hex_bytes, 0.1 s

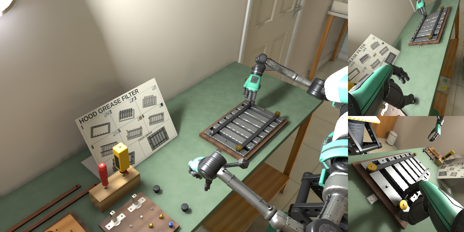R 428 937 1317, 0 100 0, -45 0 -89, 35, tips 13 20 125, 24 71 126, 6 71 125, -10 40 66, -21 39 59. L 117 836 687, 0 100 -1, 15 -1 -99, 37, tips 15 -21 125, 24 -73 125, 7 -73 125, -10 -40 66, -21 -40 59. Base. Camera 991, 1 62 78, 100 -1 0

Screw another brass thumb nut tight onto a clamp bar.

800800800800800800A547F28158058008008008008008008008008008008008008008008008008008009D3800800800800800800800800800800800800800800800800800800
